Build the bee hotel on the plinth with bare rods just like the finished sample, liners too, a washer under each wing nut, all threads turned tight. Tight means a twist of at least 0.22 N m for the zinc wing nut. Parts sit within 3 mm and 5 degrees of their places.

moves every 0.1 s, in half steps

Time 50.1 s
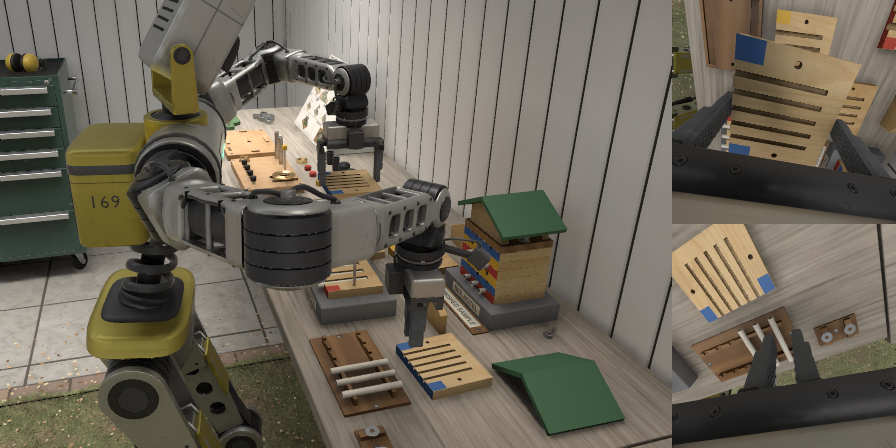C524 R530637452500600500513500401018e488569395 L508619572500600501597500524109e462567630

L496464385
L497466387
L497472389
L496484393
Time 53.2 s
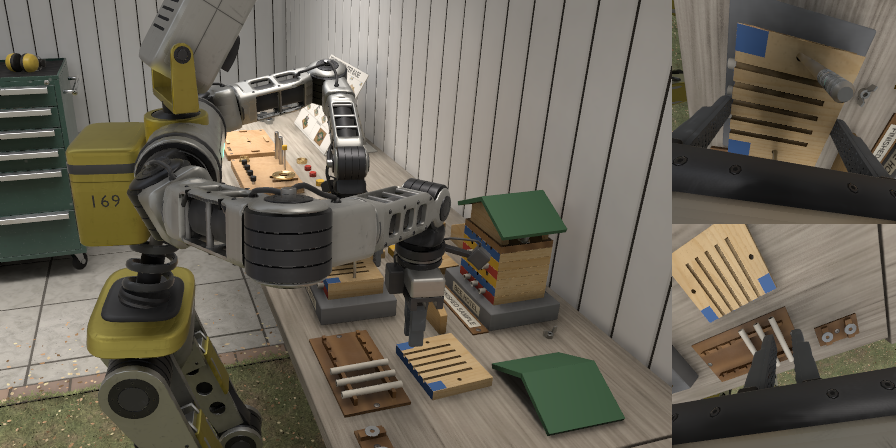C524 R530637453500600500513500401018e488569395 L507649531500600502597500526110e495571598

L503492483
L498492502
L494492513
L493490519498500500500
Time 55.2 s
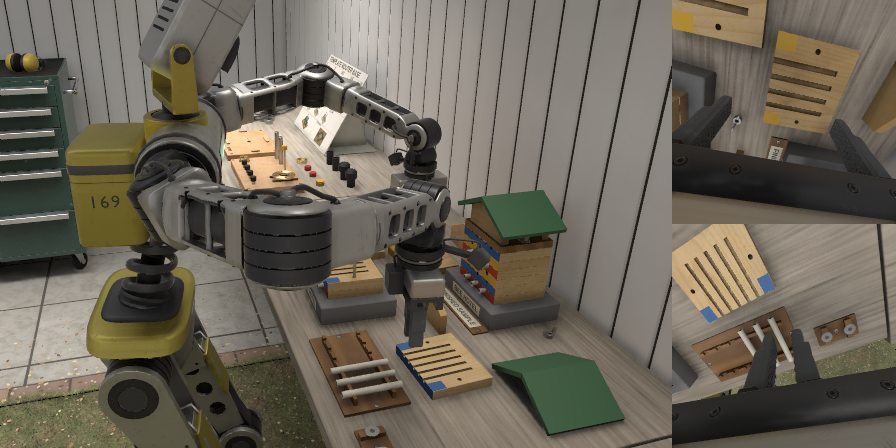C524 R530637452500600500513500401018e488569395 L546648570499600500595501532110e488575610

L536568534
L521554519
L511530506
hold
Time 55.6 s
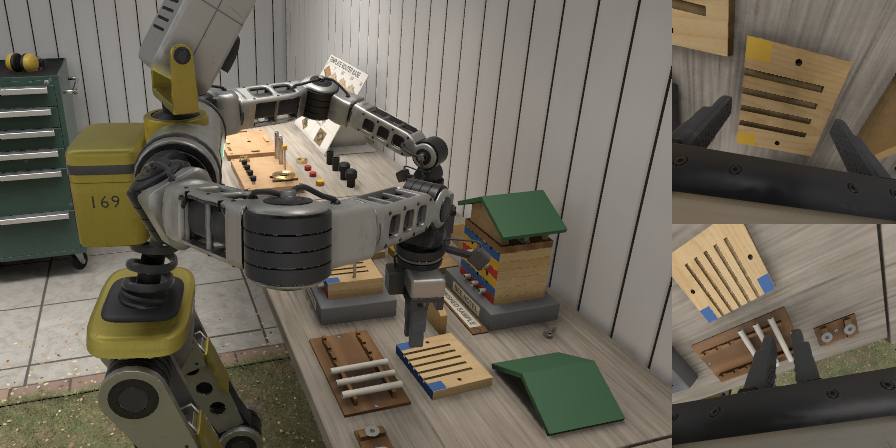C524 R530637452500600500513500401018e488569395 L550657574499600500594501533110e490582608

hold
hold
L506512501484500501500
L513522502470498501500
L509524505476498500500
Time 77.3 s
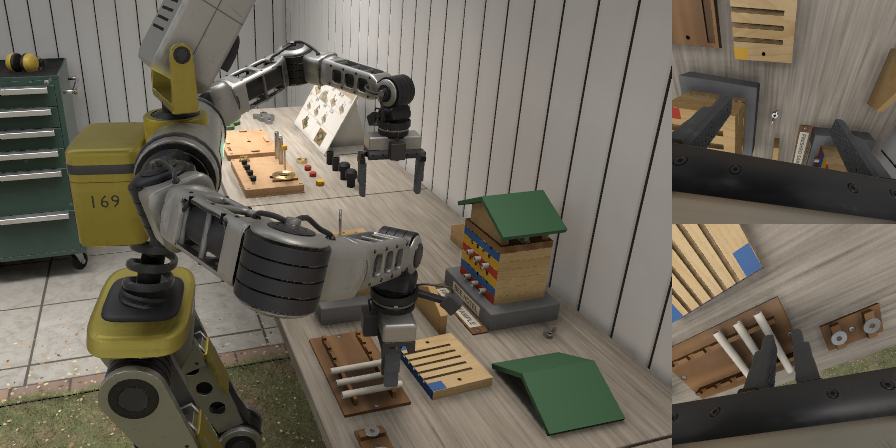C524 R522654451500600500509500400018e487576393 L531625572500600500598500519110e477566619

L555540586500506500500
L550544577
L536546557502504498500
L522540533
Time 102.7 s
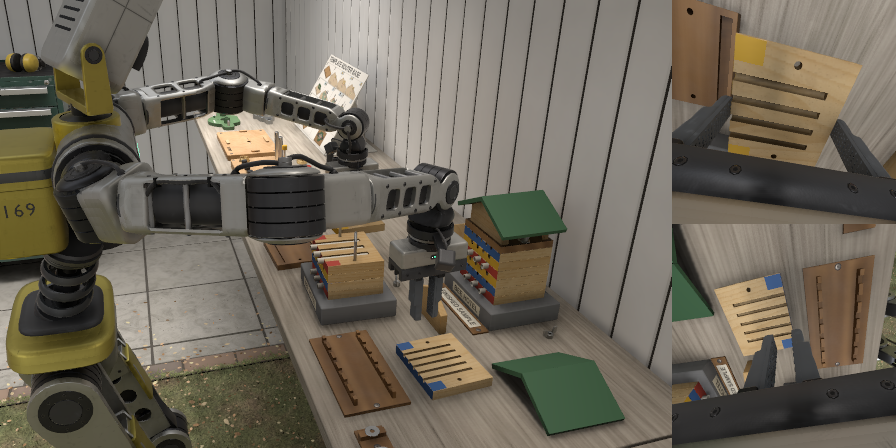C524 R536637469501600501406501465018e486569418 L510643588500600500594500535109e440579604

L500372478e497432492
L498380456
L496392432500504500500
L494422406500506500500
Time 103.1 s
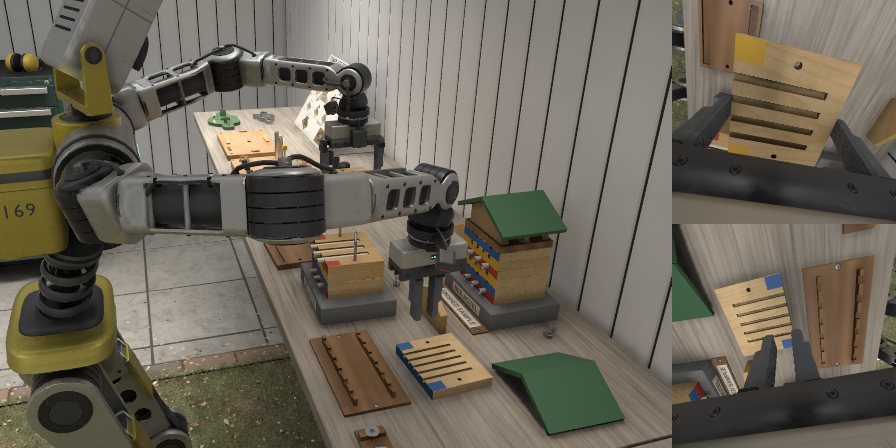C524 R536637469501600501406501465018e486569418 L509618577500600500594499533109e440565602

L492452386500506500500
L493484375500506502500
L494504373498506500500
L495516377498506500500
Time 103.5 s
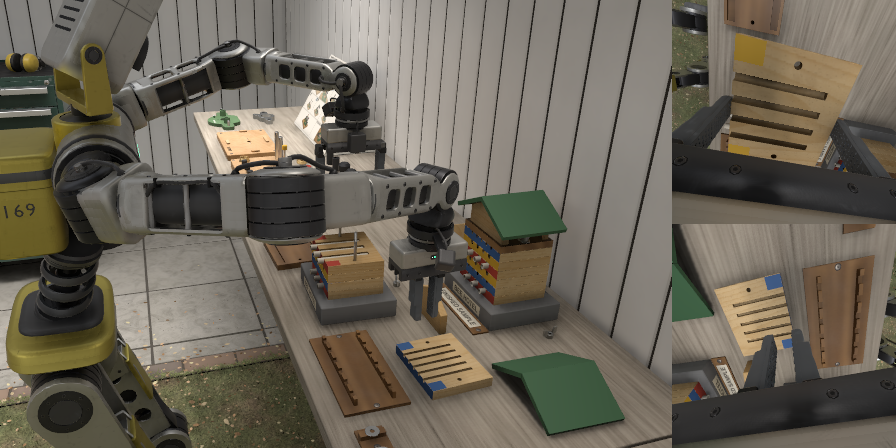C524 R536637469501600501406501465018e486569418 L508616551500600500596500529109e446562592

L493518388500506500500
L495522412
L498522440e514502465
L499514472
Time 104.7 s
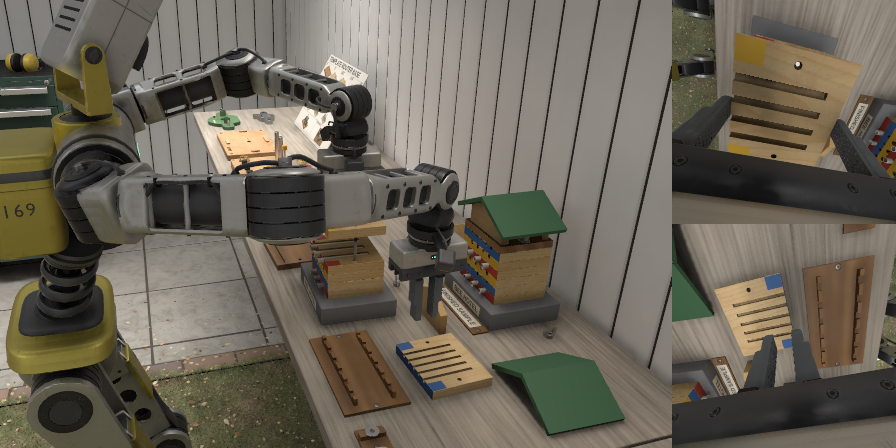C524 R536637469501600501406501465018e486569418 L506622534500600500597500526109e452563581

L500502500
hold
hold
L500520500
L500542500
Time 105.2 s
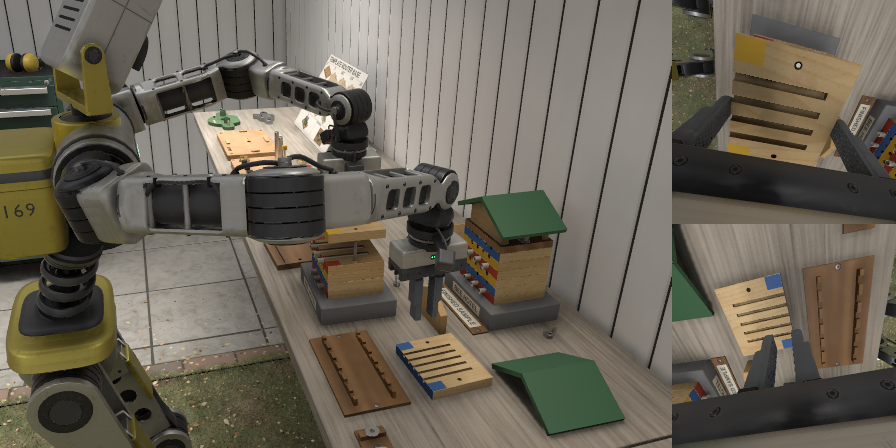C524 R536637469501600501406501465018e486569418 L506626534500600500597500526109e452564581

L500556500
L498556500
L498544500
L498526500500500500510
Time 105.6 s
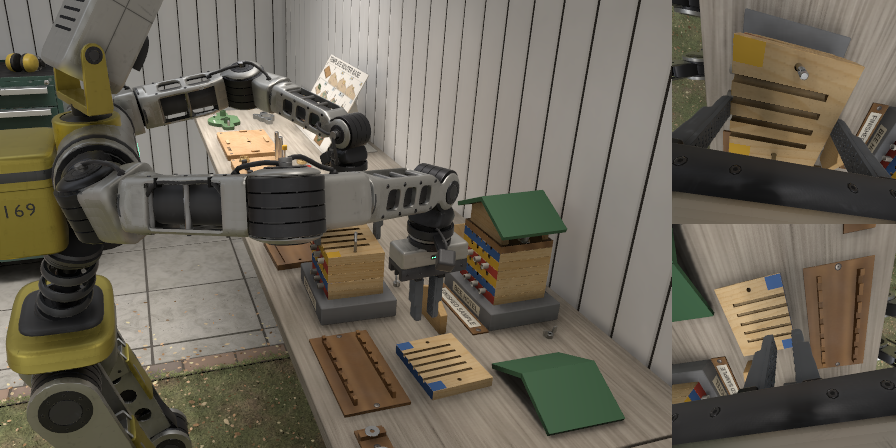C524 R536637469501600501406501465018e486569418 L506635534500600500597500526110e453570581

L498512500
hold
hold
L500502500
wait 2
R514520508500500502527 L503500491
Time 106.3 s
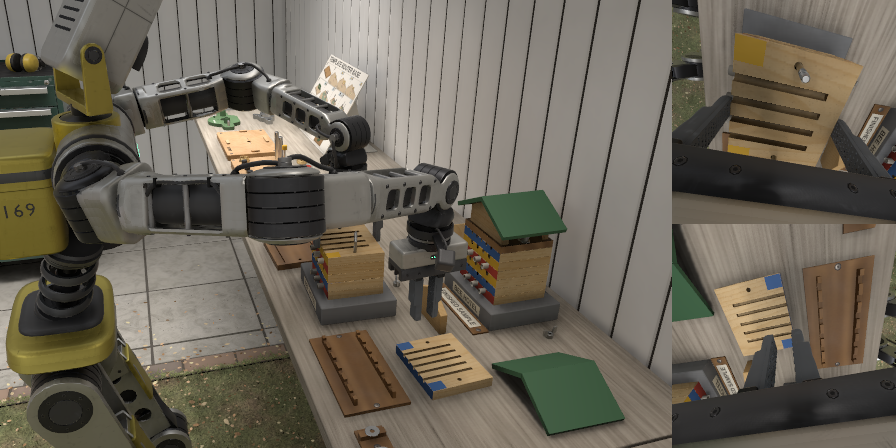C524 R536637469501600501406501465018e486569418 L506636534500600500597500525110e453571582

R527544516498500502540 L505498483
R541570523498500500540 L505496473
R545582527500500500540 L505496473
R536574520500500500531e522536555 L502494489
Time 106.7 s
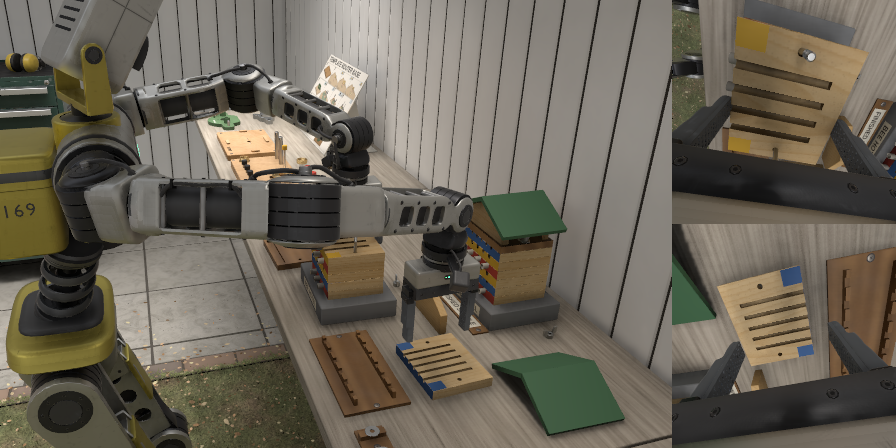C524 R543650474500600500406500465098e491576428 L507636531500600500597500526110e454571578

R522556512 L499494504
R511528504 L495492517
R502510502 L494492523
L492484524
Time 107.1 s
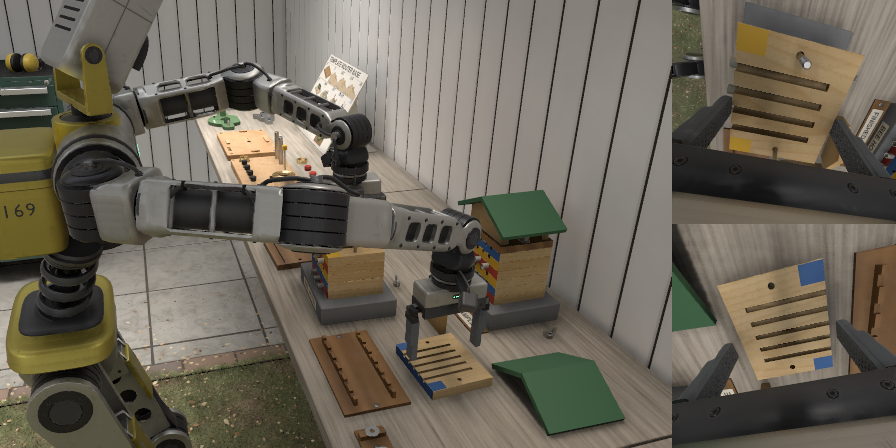C524 R547658475500600500406500465110e493579433 L507635533500600500597500525110e453570581

L486476527
L474482547500498500500
L458496574
L444504599500496500500
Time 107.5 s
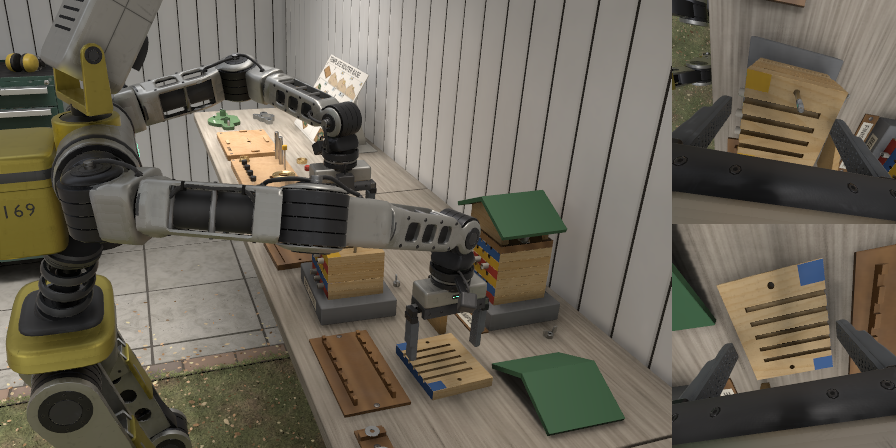C524 R546658475500600500406500465110e493579433 L501632543500600500596500526110e448567591

L438504610500496500500e429490595
L435506615500496502500e420492591
L435506615500496502500
L435506615500496502500
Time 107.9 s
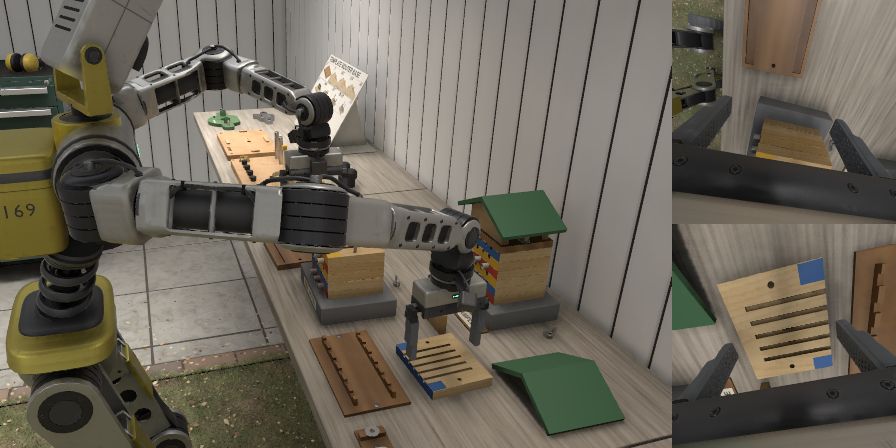C524 R546657475500600500406500465110e493579433 L488633567500600500596500529110e431566611

L435504615
L436506613500496500500
L440510608
L453516581502498502500
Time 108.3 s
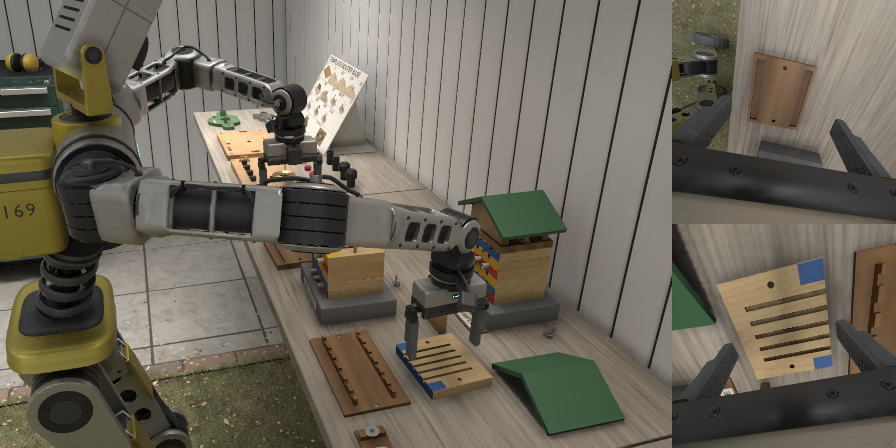C524 R546657475500600500406500465110e493579433 L474634591501600499595500532110e410570624

L470520552502498502500e458508515
L486516525e483502505
hold
hold
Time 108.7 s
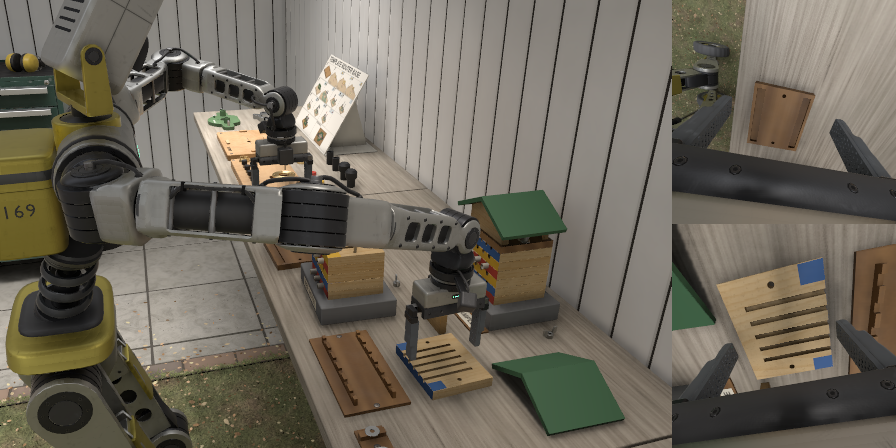C524 R546658475500600500406500465110e493579433 L470637598500600500595500532110e404571627

hold
hold
hold
L502500500
R502500498
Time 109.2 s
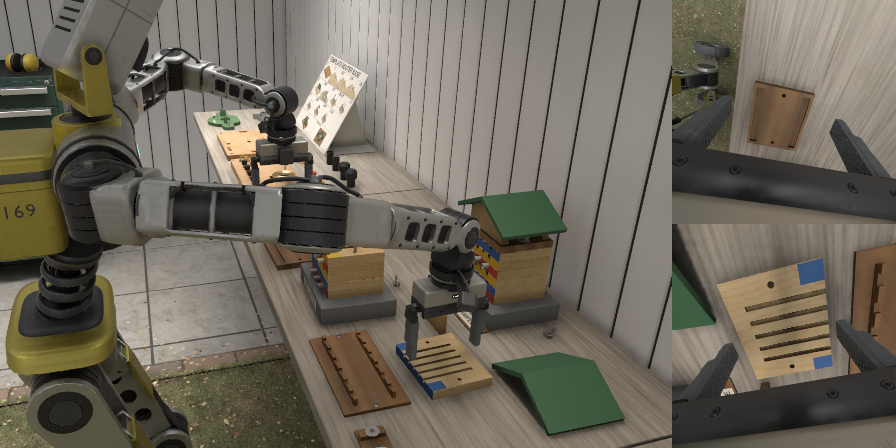C524 R546657475500600500406500465110e493579433 L470637598500600500595500532110e405571626

L502500500
hold
hold
R500506502505500507500
R502512502512500512500
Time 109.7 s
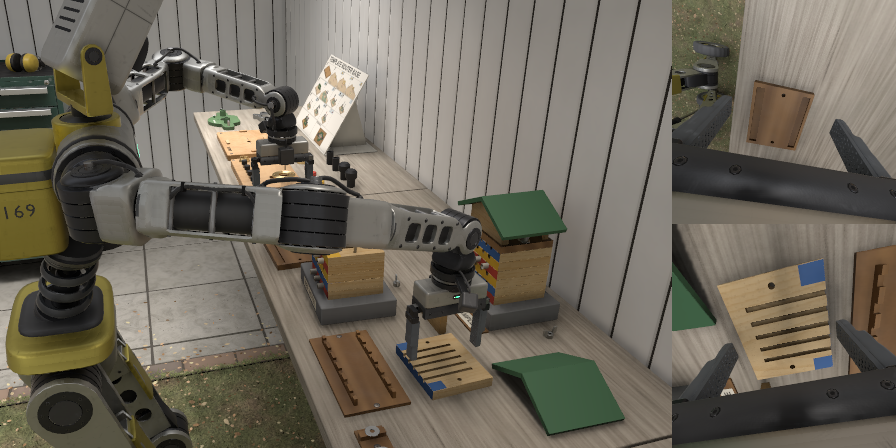C524 R547658475498600501406499465110e493580433 L470637598500600500595500532110e405571626

R505514503515500514500
R505514503515500514500
R502514502510500508500
R500516498
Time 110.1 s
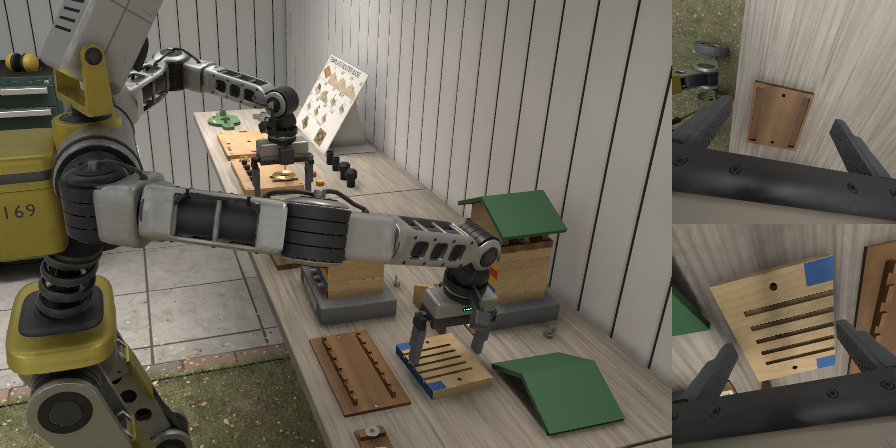C524 R547661476489599511407494465110e494585435 L470637598500600500595500532110e405571626

R496510499
R493506497
R493504497501500496500
R495504497503500491500
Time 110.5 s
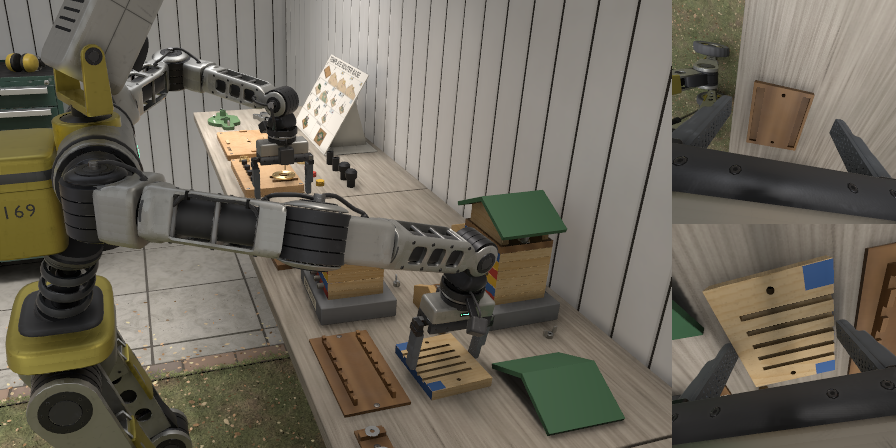C524 R546663475490599511407495465110e493585433 L470637598500600500595500532110e405571626

R496504499499500492500
R496508499494500491500
R496512499486500490500
R498508498480500489500
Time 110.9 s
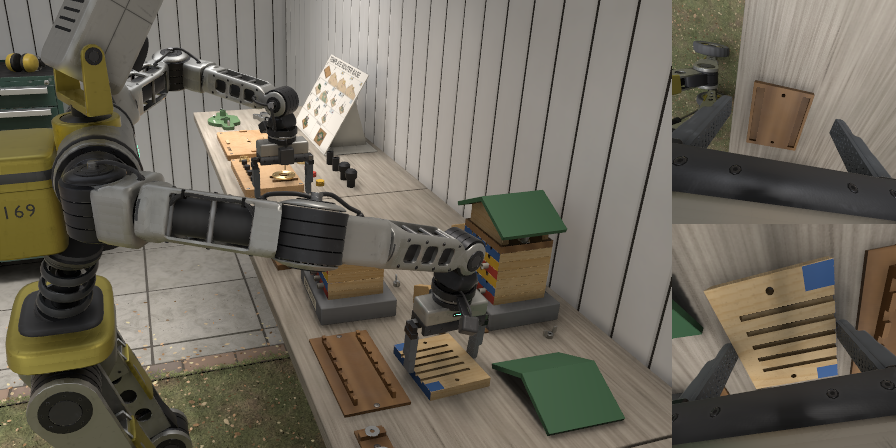C524 R546664475497600507406500465110e493584431 L470637598500600500595500532110e405571626

R500504500485500495500
hold
hold
R500500500500500500494
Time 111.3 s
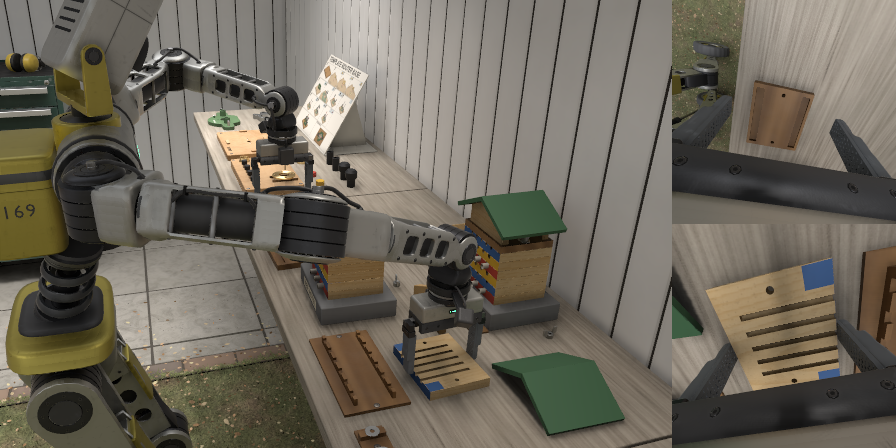C524 R546664475500600500406500465110e493583433 L470637598500600500595500532110e405571626

hold
R500500500500500500494
hold
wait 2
R500476500
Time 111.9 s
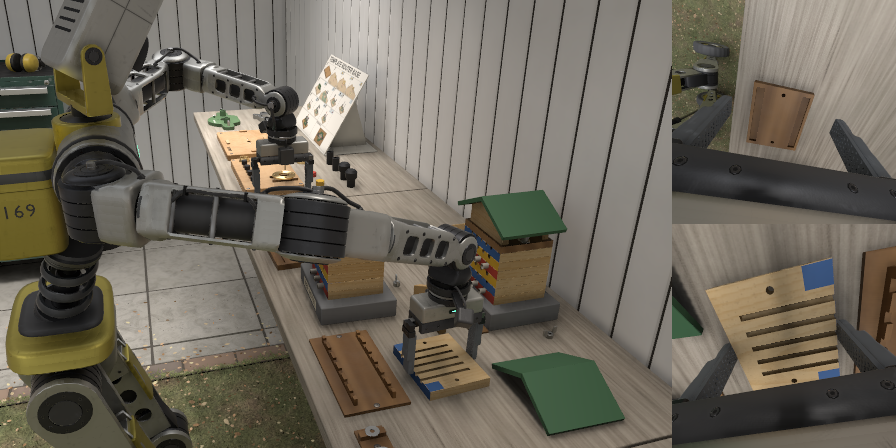C524 R545664475499600500406500465109e493583433 L470637598500600500595500532110e405571626

R498448502
R497414507
R492392514e492440491
R482380527500502500500
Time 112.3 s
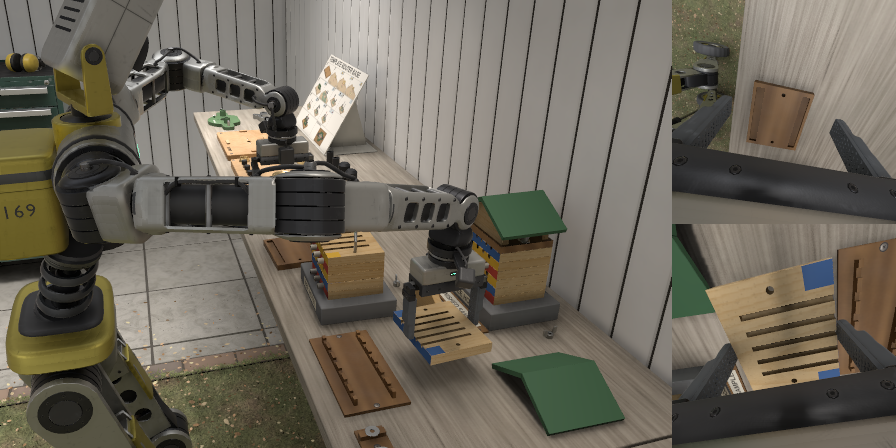C524 R544644477500600500406500465109e492574431 L470637598500600500595500532110e405571626

R472384539
R463398557500502500500
R453412571500504500500
R444432585
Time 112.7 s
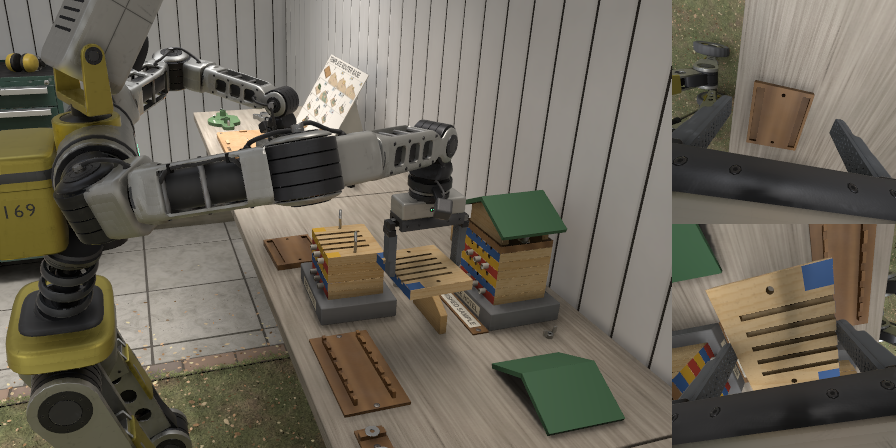C524 R536624490500600500405500467109e490563433 L470637598500600500595500532110e405571626

R437448594500504500500
R434464599500506500500
R432476601500506502500e499474565
R434484601500504502500
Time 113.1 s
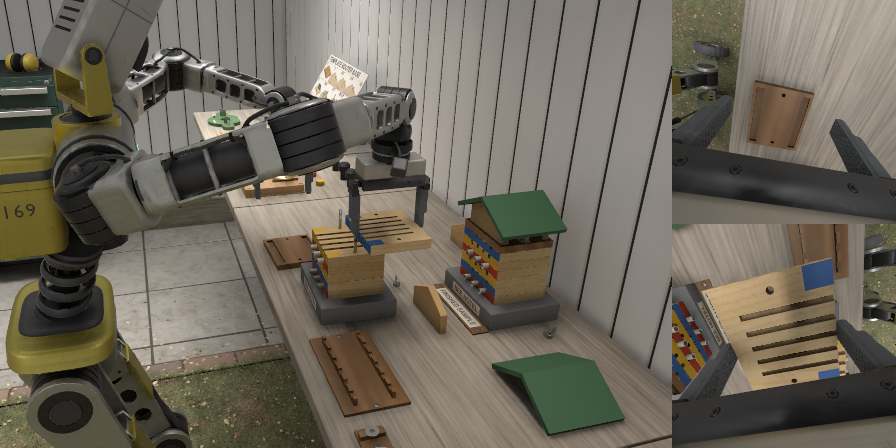C524 R521617511500600500404500471109e490557444 L470637598500600500595500532110e405571626

R436488598500504500500
R437498594500504500500
R442506587502504500500
R456518564502504500500
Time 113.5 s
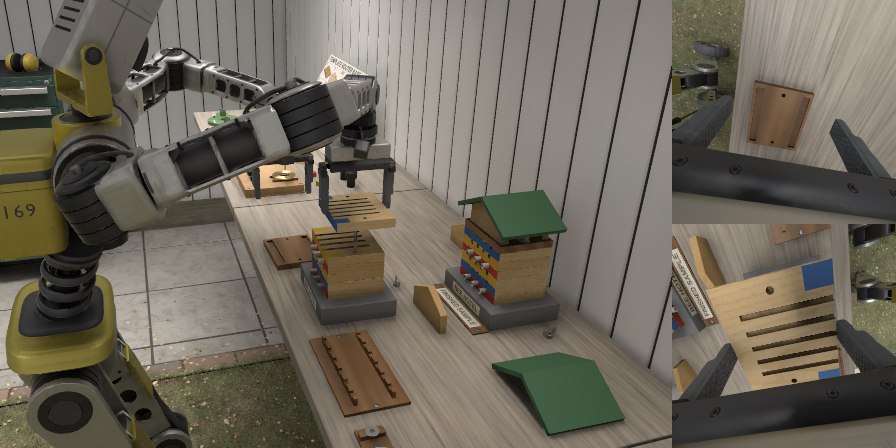C524 R509617530500600500404500474109e489555460 L470637598500600500595500532110e405571626

R474526539
R489520516
hold
hold
hold
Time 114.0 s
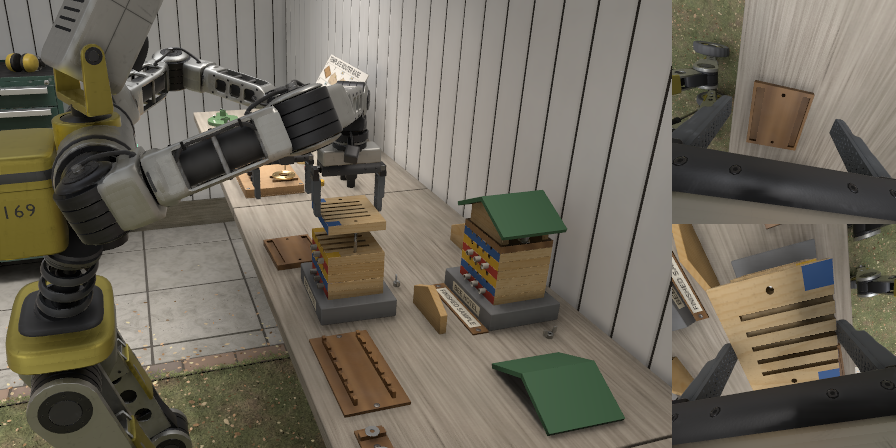C524 R506620534500600500403500474109e489557464 L470637598500600500595500532110e405571626

R502506498
R502514498
hold
hold
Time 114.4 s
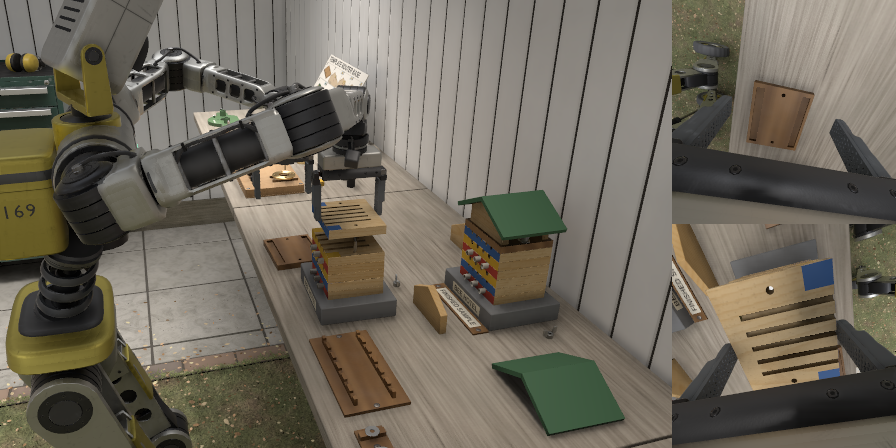C524 R507622534500600500403500474109e490557464 L470637598500600500595500532110e405571626

hold
hold
R500500500
R500514500
R500538500e503510504
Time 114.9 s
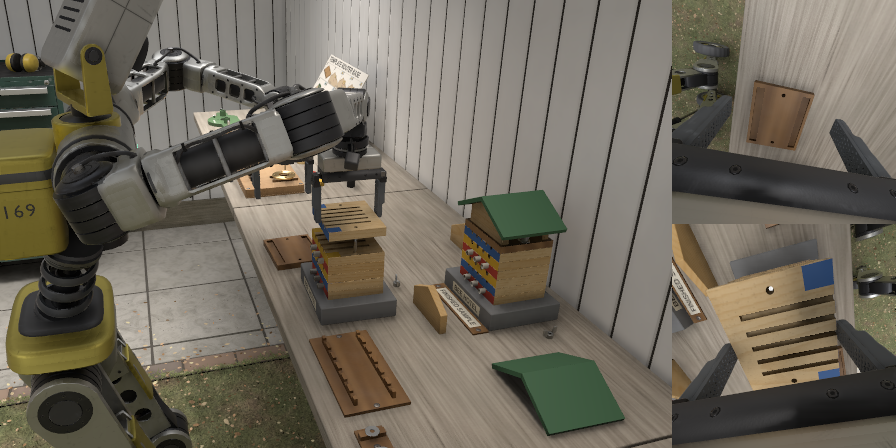C524 R507624534500600500403500474109e490558464 L470637598500600500595500532110e405571626

R500548500
R500538498
R500524498500500500510
R500510500
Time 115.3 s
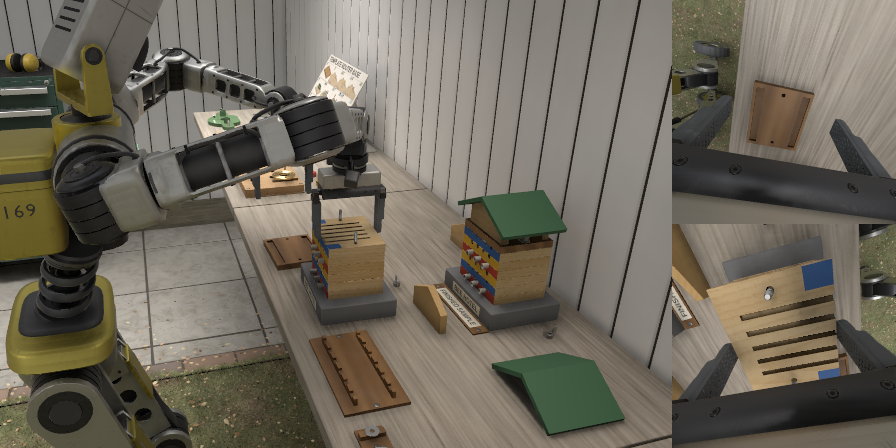C524 R507631533500600500403500474110e491561465 L470637598500600500595500532110e405571626

hold
hold
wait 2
R497498509 L507520483
R495498517 L516544461500500500464
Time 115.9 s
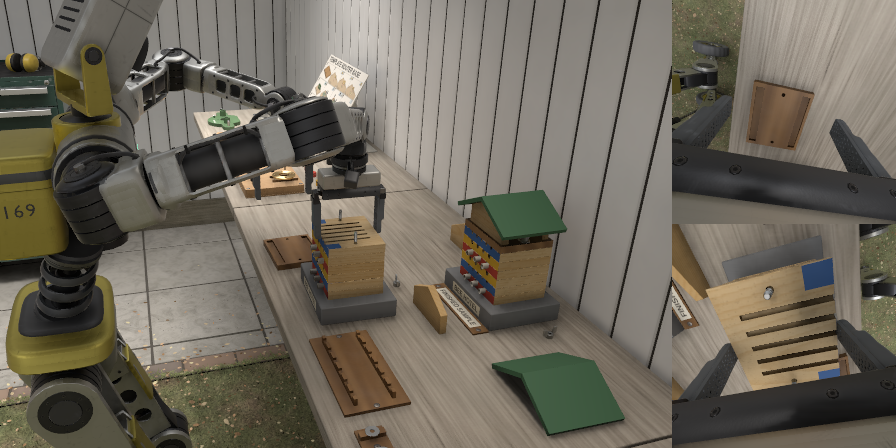C524 R506631534500600500403500474110e491561465 L471638597500600500595500533110e406571626

R494496525 L526572439
R492496526 L530584428
R497496509 L524578441
R502496489 L514560463498498500500
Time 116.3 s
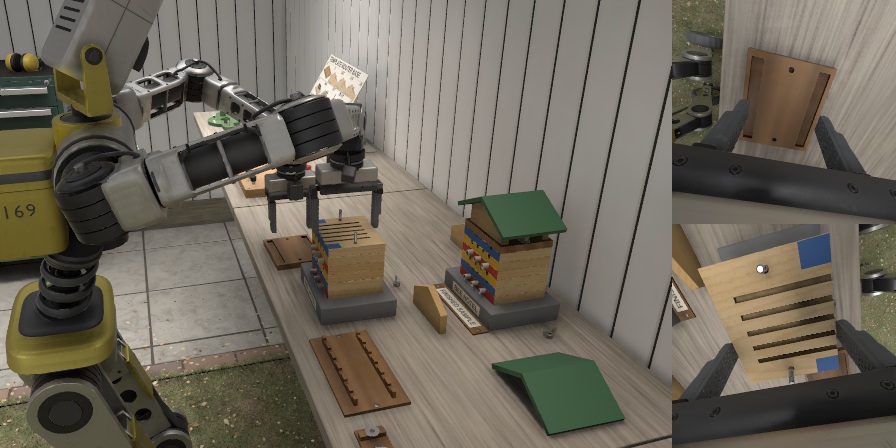C524 R505631538500600500403500474110e490561469 L476654584500600500595500532074e419577621

R506494477 L505532483
R506492475 L501510494500500498500
R504484479500502500500
R504476477500508500500
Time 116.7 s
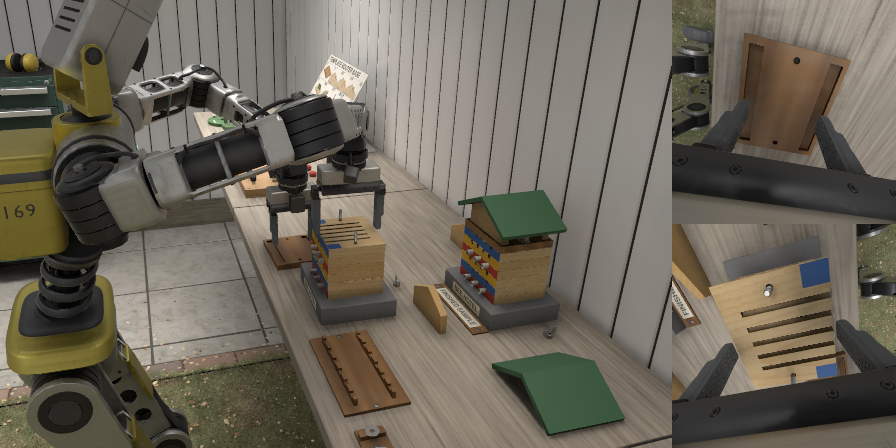C524 R506629533500600500403500475110e490560464 L477659581500600500594500533074e421579620

R504482453500522500500
R507496424498536500500
R510502397498550500500
R510504383500558500500e490480394
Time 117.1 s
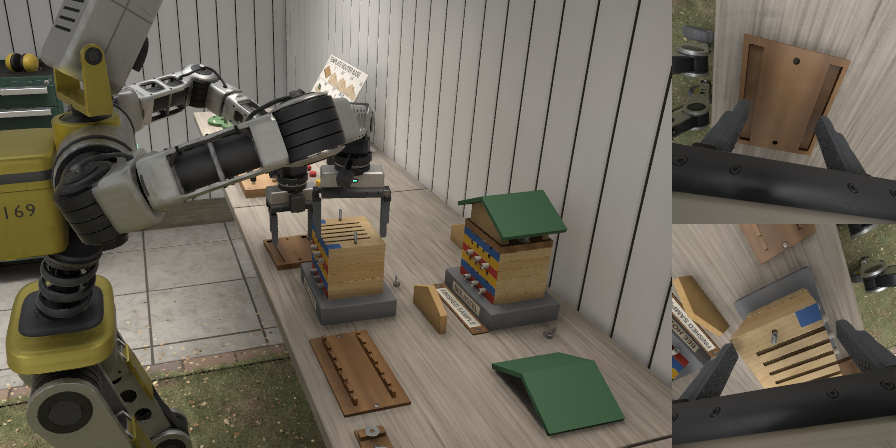C524 R508627518500600500400500499110e491556450 L477659582500600500594500533074e421579620

R509504377500560500500
R509504375500560502500
R509504375500560502500
R511504374498560500500
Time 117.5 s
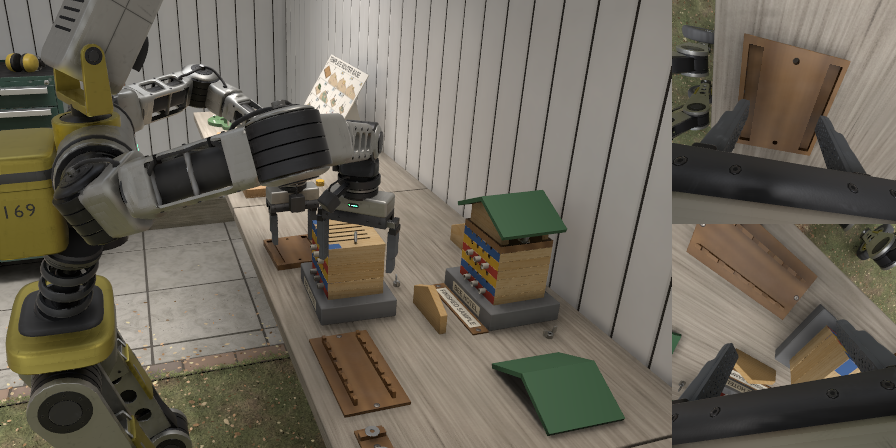C524 R510628492500600501410499543110e485555425 L477659582500600500594500533074e421579620

R509506377498558500500
R509508379498558500500e454538400
R510510381498558500500e451554405
R510512385498556500500e447550418
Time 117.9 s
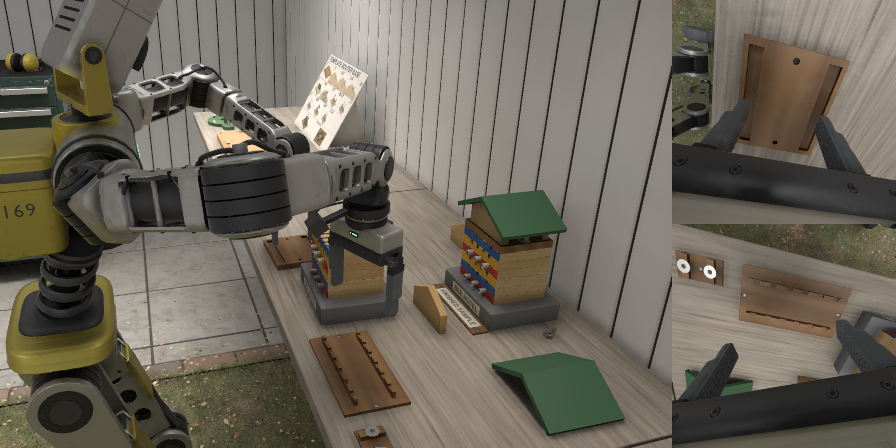C524 R512629465500600501436500577110e475563404 L477659582500600500594500533074e421579620

R509518391498552500500e448546432
R509524401500548500500e449550442
R505532426500536500500
R504534455498522500500
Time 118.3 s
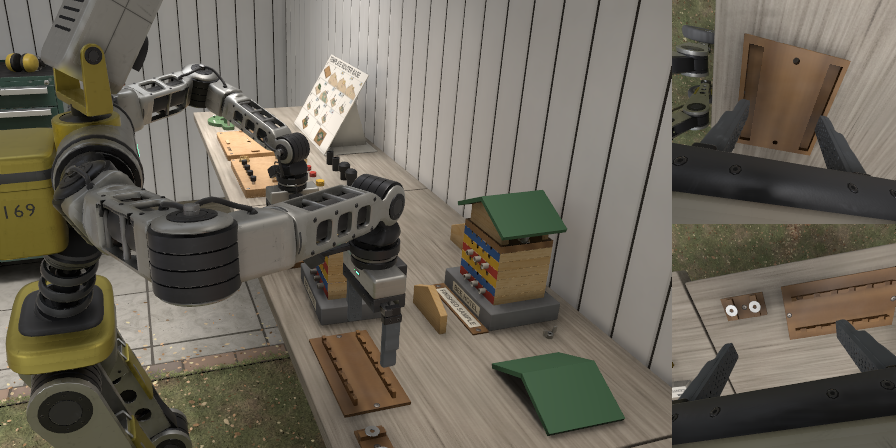C524 R513633446500600501464499593110e465573391 L477659582500600500594500533074e421579620

R503520481
hold
hold
L500514500
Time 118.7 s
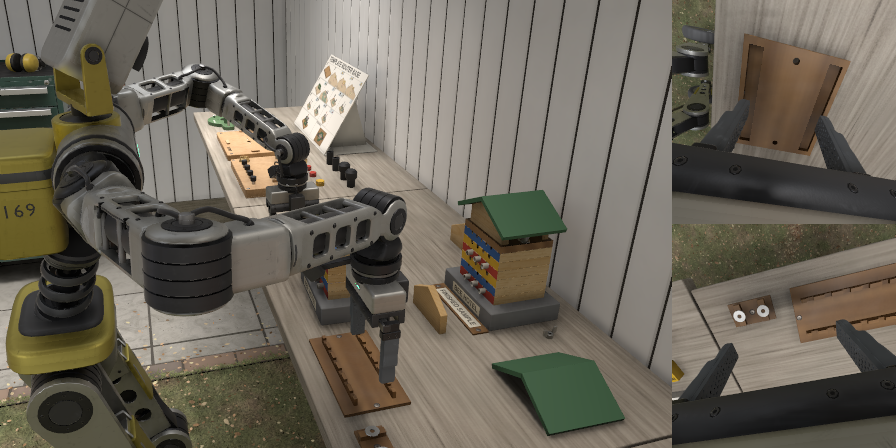C524 R514637442500600500470500595110e464574391 L477659582500600500594500533074e421579620

L500528500
L500530500
L500522500
L500514500
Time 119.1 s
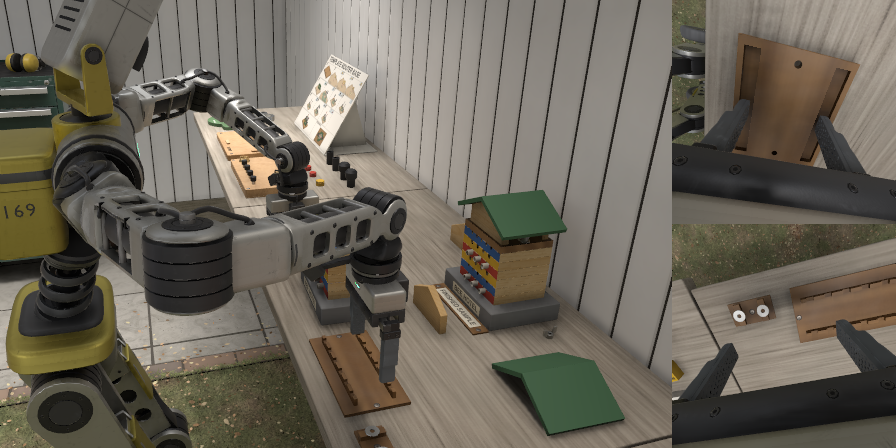C524 R514637442500600500470500595110e464574391 L477664582500600500594500533074e422581620

Le504494497
hold
hold
hold
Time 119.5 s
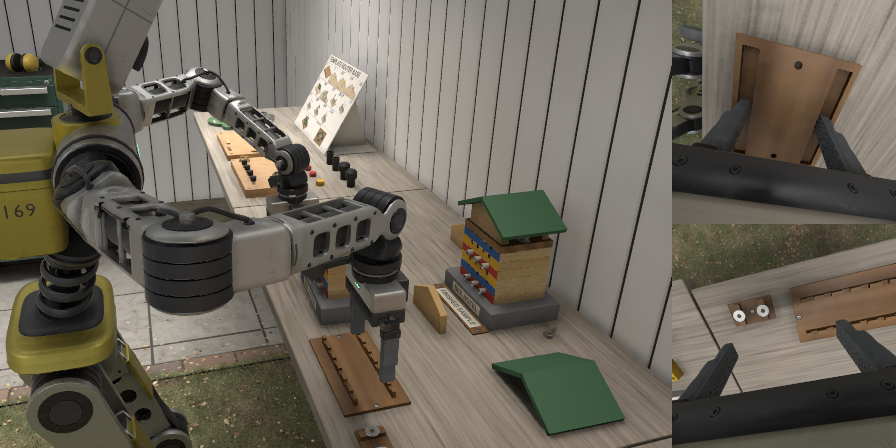C524 R514637442500600500470500595110e464574391 L477665582500600500594500533074e423581620

L500500500500500500489
hold
hold
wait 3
L500472500
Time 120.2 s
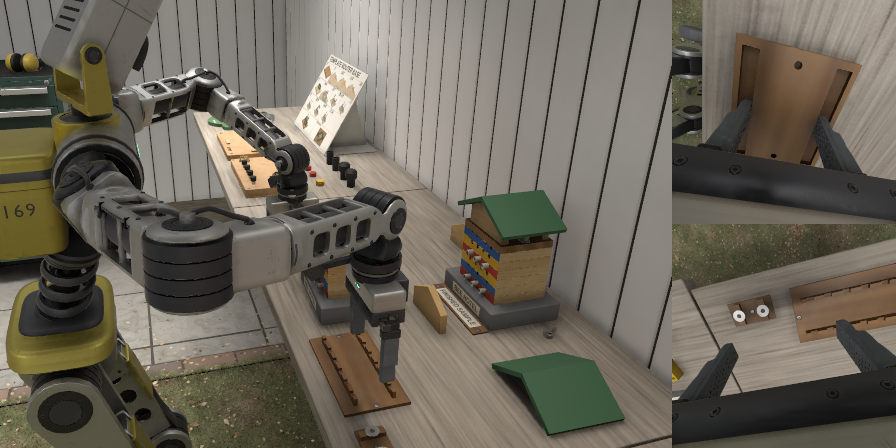C524 R514637443500600500470500595110e464574391 L477665582500600500594500533069e423581620

L500440500
L502406500
L502384498
L507370491
